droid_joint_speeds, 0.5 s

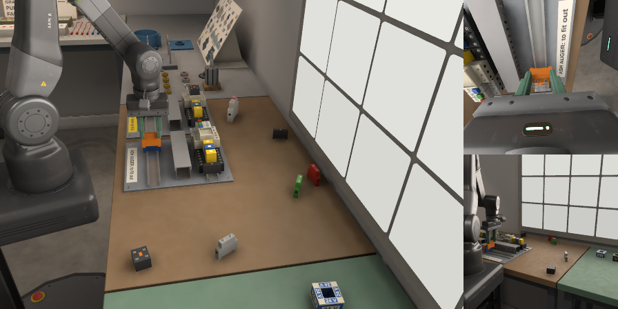R joints -17 24 121 7 33 -65, 356 41 935, 1 8 -100, -97 24 1, 37. Torso joints 493. Base. Camera 135 -936 1494, 37 76 -54, 90 -43 3

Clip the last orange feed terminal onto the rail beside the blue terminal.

[0.00, 0.09, 0.02, 0.03, -0.12, -0.03, 0.75, 0.000, 0.000, 0.000, 0.000]
